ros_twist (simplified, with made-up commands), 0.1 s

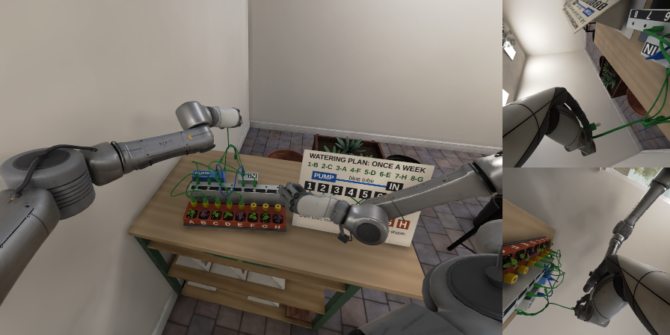R 504 -276 241, 98 3 -21, 2 97 23, 15, tips 15 29 134, 16 73 136, 7 47 80, -11 43 71. L 846 -180 304, 85 -17 -50, 19 98 0, 0, tips 18 -40 122, 19 -61 123, 7 -49 68, -11 -47 60. Base. Head -19 42. Camera 136 -30 715, 70 -24 -67, -32 -95 0

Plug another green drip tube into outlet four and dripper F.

right_twist: {linear: {x: 0.000, y: 0.000, z: 0.000}, angular: {x: 0.00, y: 0.00, z: 0.00}}
right_gripper: {position: 0.015}
right_thumb: {thumb_x: 0.000, thumb_y: 0.000, thumb_z: 0.000}
right_index: {index_x: 0.000, index_y: 0.000, index_z: 0.000}
right_middle: {middle_x: 0.000, middle_y: 0.000, middle_z: 0.000}
right_ring: {ring_x: 0.000, ring_y: 0.000, ring_z: 0.000}
left_twist: {linear: {x: 0.008, y: -0.012, z: 0.136}, angular: {x: 0.00, y: 0.00, z: 0.00}}
left_gripper: {position: 0.000}
left_thumb: {thumb_x: 0.000, thumb_y: 0.000, thumb_z: 0.000}
left_index: {index_x: 0.000, index_y: 0.000, index_z: 0.000}
left_middle: {middle_x: 0.000, middle_y: 0.000, middle_z: 0.000}
left_ring: {ring_x: 0.000, ring_y: 0.000, ring_z: 0.000}
cmd_vel: {linear: {x: 0.000, y: 0.000}, angular: {z: 0.00}}
head: {pan: 0.00, tilt: 0.00}
